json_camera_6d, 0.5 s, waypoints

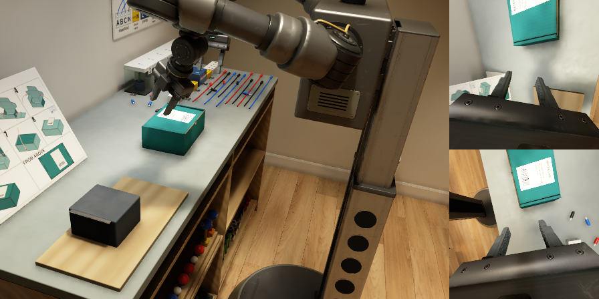R -55 -288 1471, -17 97 17, -96 -20 20, 60. L -181 -130 1173, -45 61 65, 66 72 -22, 50. Base. Camera 663, 8 -88 -47
{"right": {"position": [-0.055, -0.288, 1.471], "rotation": [-0.224, 0.133, -0.965, -0.960, -0.200, 0.195], "gripper": 0.060}, "left": {"position": [-0.181, -0.130, 1.173], "rotation": [0.605, -0.332, 0.723, 0.657, 0.722, -0.218], "gripper": 0.050}, "base": [0.000, 0.000, 0.000]}

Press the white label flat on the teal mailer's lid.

{"right": {"position": [-0.052, -0.293, 1.475], "rotation": [-0.228, 0.148, -0.962, -0.961, -0.194, 0.197], "gripper": 0.060}, "left": {"position": [-0.181, -0.129, 1.173], "rotation": [0.605, -0.332, 0.724, 0.657, 0.722, -0.218], "gripper": 0.050}, "base": [0.000, 0.000, 0.000]}
